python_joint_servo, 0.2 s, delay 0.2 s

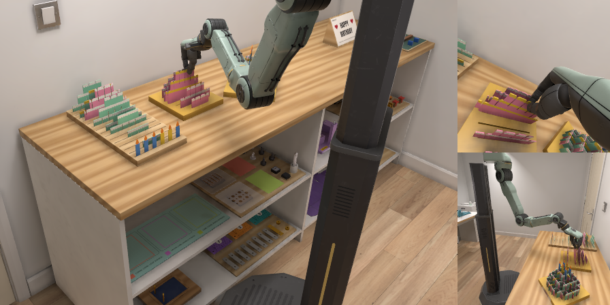R joints 45 23 87 7 -64 -8, 591 -448 142, 13 -8 -99, 79 -59 15, 0, tips 20 49 148, 23 64 150, 8 54 76, -14 52 68. Torso joints 737. Base. Camera -168 1098 914, 29 -78 -56, -93 -37 4
arm.servo_j([0.788, 0.397, 1.516, 0.130, -1.122, -0.147])
arm.gripper.move(0.000)
arm.move_thumb(0.020, 0.049, 0.148)
arm.move_index(0.023, 0.064, 0.150)
arm.move_middle(0.008, 0.054, 0.076)
arm.move_ring(-0.014, 0.052, 0.068)
torso.move(0.737)
base.move(0.000, 0.000, 0.000)

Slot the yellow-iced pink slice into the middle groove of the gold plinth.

arm.servo_j([0.800, 0.398, 1.488, 0.152, -1.100, -0.158])
arm.move_thumb(0.024, 0.063, 0.143)
arm.move_index(0.025, 0.051, 0.145)
